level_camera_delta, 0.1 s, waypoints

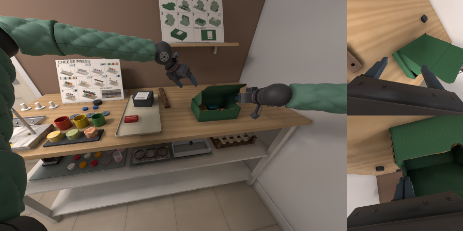R 352 281 576, -12 47 87, -99 2 -15, 2. L 76 217 610, 59 75 30, 71 -31 -63, 90. Base. Camera 1239, 0 57 82, 100 0 0

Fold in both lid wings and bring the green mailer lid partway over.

R499500501500500500501 L534508537482533492501 B500500500
